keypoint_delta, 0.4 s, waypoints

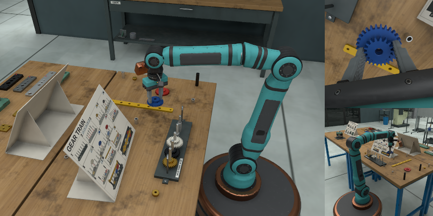R -34 810 1156, -1 100 1, -86 -1 -51, 48. Base. Camera 1818, 0 60 80, 100 0 0

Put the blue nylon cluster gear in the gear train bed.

R603506365494500493507500503 B500500500
